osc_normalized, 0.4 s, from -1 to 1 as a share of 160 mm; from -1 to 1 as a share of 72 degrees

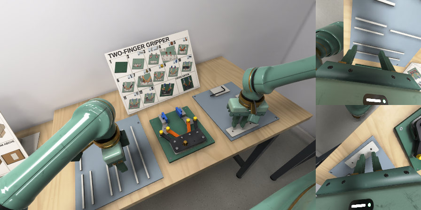R 384 -202 51, 0 1 -100, 44 90 1, 20. L 421 247 100, 0 0 -100, 100 -1 0, 64. Base. Camera 161 178 556, 67 -20 -72, -39 -92 -10

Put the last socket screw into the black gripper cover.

[-0.011, -0.169, -0.065, 0.000, 0.001, 0.285, 0.64, 0.000, 0.000, 0.000, 0.000, 0.000, 0.000, -0.17, 0.000, 0.000, 0.000]
